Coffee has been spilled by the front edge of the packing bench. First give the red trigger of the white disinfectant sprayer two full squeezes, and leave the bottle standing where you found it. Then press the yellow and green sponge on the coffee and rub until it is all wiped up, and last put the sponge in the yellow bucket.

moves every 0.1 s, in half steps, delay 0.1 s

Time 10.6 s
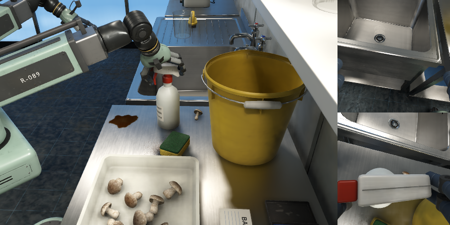C533 R497612472528582550592463509091t500442645i512550647m488550647e457568433 L417610571575566497502493400126t500575645i512426647m488426647e361574551

Ri500510500m500510500
Rt500501500i500501500m500499500
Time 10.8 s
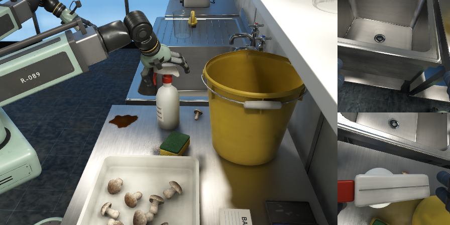C533 R497612472528582550592463509117t500432645i512566646m488566646e457568433 L417610571575566497502493400126t500575645i512426647m488426647e361574551

Rt500505500i500497500
hold
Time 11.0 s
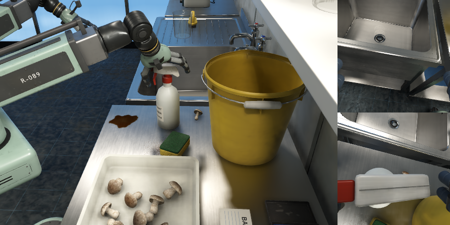C533 R497612472528582550592462509115t500433645i512565646m488564646e457568433 L417610571575566497502493400126t500575645i512426647m488426647e361574551

Rt500502500
hold
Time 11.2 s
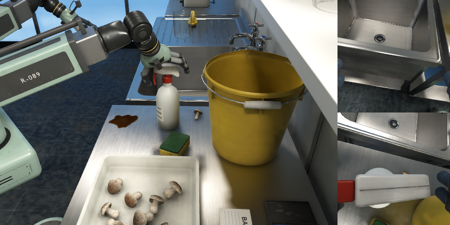C533 R497612472528582550592462509110t500436645i512563646m488563646e457568433 L417610571575566497502493400126t500575645i512426647m488426647e361574551

hold
R495480489t500497500i500503500m500503500
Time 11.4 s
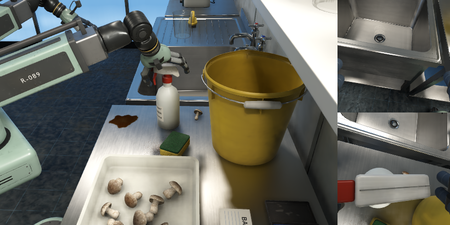C533 R497612472528582550592462509110t500436645i512563646m488563646e457568433 L417610571575566497502493400126t500575645i512426647m488426647e361574551

R488462479
R477438463
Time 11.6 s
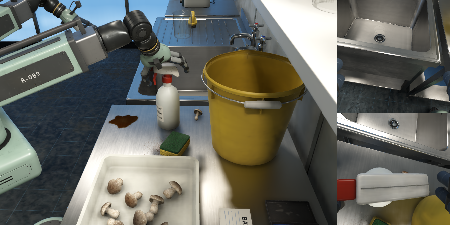C533 R497611471528582550592463509113t500434645i512565646m488565646e457568433 L417610571575566497502493400126t500575645i512426647m488426647e361574551

R471428456497498497500
R473438449485492490500
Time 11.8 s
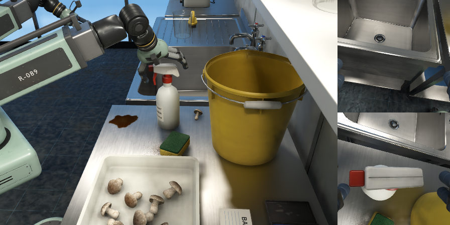C533 R495606468528582550592462509116t500433645i512566646m488566646e455564431 L417610571575566497502493400126t500575645i512426647m488426647e361574551

R483460449470486481500
R499494444458482475500
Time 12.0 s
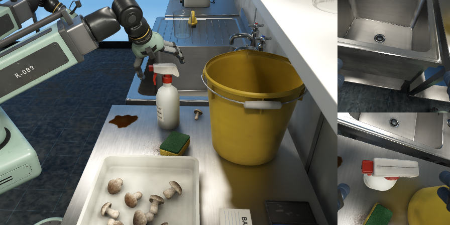C533 R492600464530583547591460513116t500433645i512566646m488566646e453560428 L417610571575566497502493400126t500575645i512426647m488426647e361574551

R511522443453478474500
R517544441450474477500
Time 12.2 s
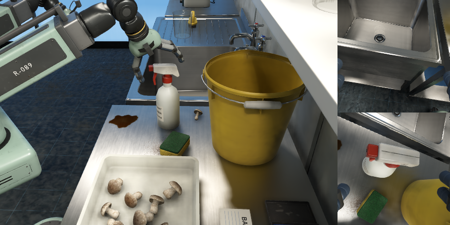C533 R492600459534586538586455523116t500433645i512566646m488566646e450557428 L417610571575566497502493400126t500575645i512426647m488426647e361574551

R520556445451470481500
R521562450450468485500
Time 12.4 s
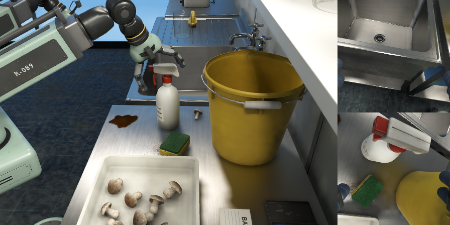C533 R494604454538588528581454537116t500433645i512566646m488566646e449559429 L417610571575566497502493400126t500575645i512426647m488426647e361574551

R521566457451466487500
R522570459451466489500
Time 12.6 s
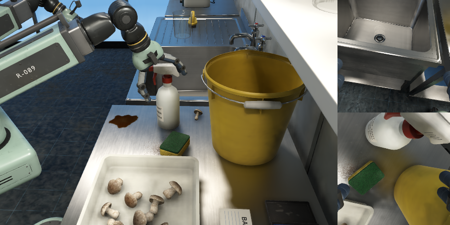C533 R496610449539590519575457551116t500433645i512566646m488566646e449562429 L417610571575566497502493400126t500575645i512426647m488426647e361574551

R522574459450466491500
R519578457448468494500
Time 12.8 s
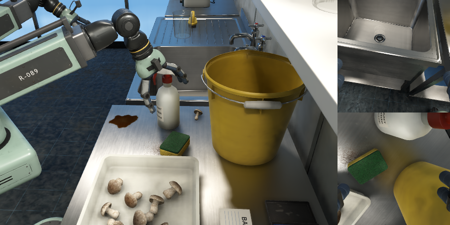C533 R498616446541591510567463564116t500433645i512566646m488566646e450566431 L417610571575566497502493400126t500575645i512426647m488426647e361574551

R515576456447470496500
R507572465449474498500
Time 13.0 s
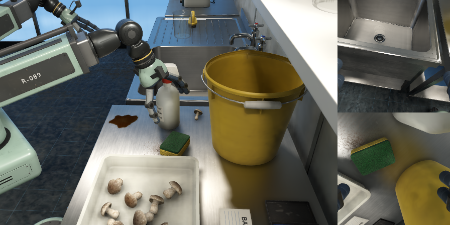C533 R499623442542591500560472575116t500433645i512566646m488566646e451571432 L417610571575566497502493400126t500575645i512426647m488426647e361574551

R497564474452478499500
R487552491458480499500
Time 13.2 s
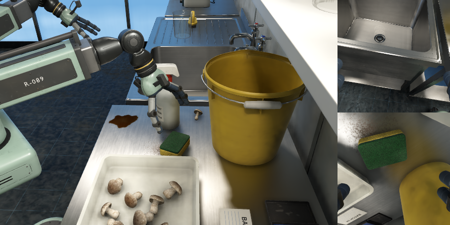C533 R500629438543590490554484583116t500433645i512566646m488566646e451577434 L417610571575566497502493400126t500575645i512426647m488426647e361574551

R484540500466484499500
R487524506479490500500
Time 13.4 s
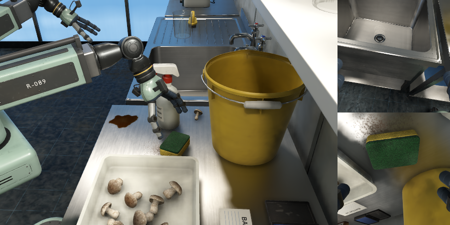C533 R499634437544588481549494587116t500433645i512566646m488566646e450581437 L417610571575566497502493400126t500575645i512426647m488426647e361574551

R493512504
hold
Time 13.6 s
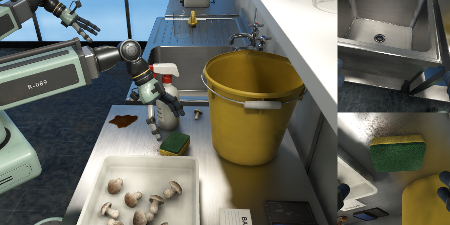C533 R498636438544587477546500589116t500433645i512566646m488566646e448585440 L417610571575566497502493400126t500575645i512426647m488426647e361574551

hold
hold
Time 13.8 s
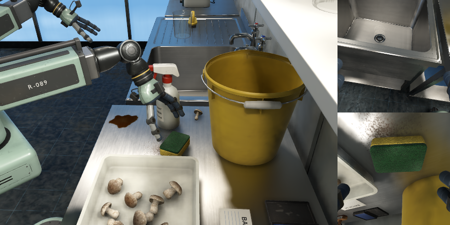C533 R498636438544587477546500589116t500433645i512566646m488566646e448585440 L417610571575566497502493400126t500575645i512426647m488426647e361574551

hold
hold
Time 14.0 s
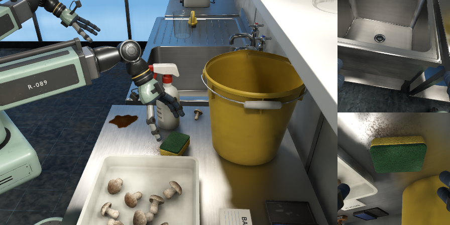C533 R498636438544587477546500589116t500433645i512566646m488566646e448585440 L417610571575566497502493400126t500575645i512426647m488426647e361574551

R500500500
hold
